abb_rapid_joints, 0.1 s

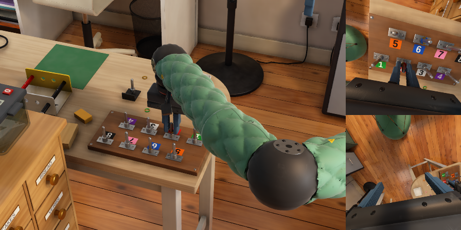R joints 116 28 -83 117 119 -97 92, 542 31 323, 0 0 -100, 0 100 0, 110. L joints 113 54 -118 102 101 -79 -38, 786 352 48, 0 0 -100, 99 14 0, 15. Torso joints 490. Camera 250 1322 1056, 36 -66 -66, -88 -47 -2
T_ROB_R: MoveAbsJ [116.0,28.2,-82.6,116.6,119.1,-96.6,91.6], vmax, fine, tool0;
T_ROB_R: g_MoveTo 110.0;
T_ROB_L: MoveAbsJ [112.5,53.9,-117.7,101.6,100.7,-78.5,-38.2], vmax, fine, tool0;
T_ROB_L: g_MoveTo 15.0;
Set_torso [490.2];

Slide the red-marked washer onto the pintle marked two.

T_ROB_L: MoveAbsJ [112.2,53.9,-117.8,101.6,100.4,-78.3,-38.1], vmax, fine, tool0;
T_ROB_L: g_MoveTo 9.1;
